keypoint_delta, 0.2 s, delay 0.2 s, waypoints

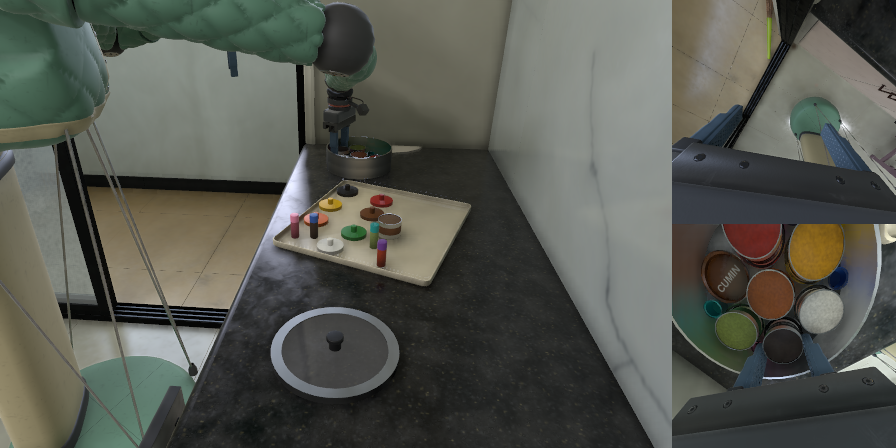R 12 471 1332, 0 100 0, -49 0 -87, 48. L -308 273 1487, 0 100 0, 24 0 -97, 110. Base. Camera 515, 0 47 88, 100 0 0

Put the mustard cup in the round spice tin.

R500506500495500491505500508 L500500500500501501500500501 B500500500
